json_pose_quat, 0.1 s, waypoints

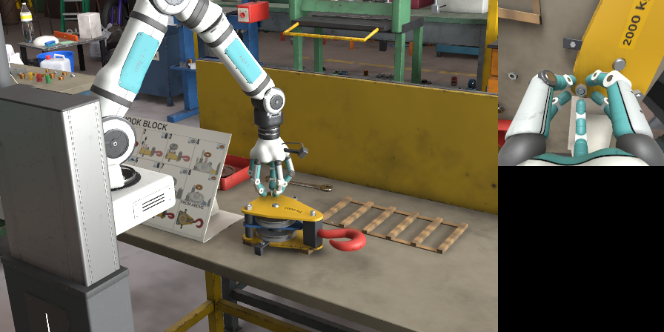R 486 -155 117, -1 0 -100, -70 72 0, 36, tips 0 -26 146, 25 -8 146, 15 21 146, -16 21 146, -25 -8 146. Base. Camera -907 -1144 833, 74 57 -35, 59 -80 -4
{"arm": {"position": [0.486, -0.155, 0.117], "rotation": [0.003, 0.376, -0.927, -0.001], "gripper": 0.036, "thumb": [0.000, -0.026, 0.146], "index": [0.025, -0.008, 0.146], "middle": [0.015, 0.021, 0.146], "ring": [-0.016, 0.021, 0.146], "little": [-0.025, -0.008, 0.146]}, "base": [0.000, 0.000, 0.000]}

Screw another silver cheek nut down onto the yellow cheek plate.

{"arm": {"position": [0.486, -0.155, 0.118], "rotation": [0.000, 0.479, -0.878, -0.002], "gripper": 0.037, "index": [0.024, -0.008, 0.146], "ring": [-0.015, 0.022, 0.146]}, "base": [0.000, 0.001, 0.000]}
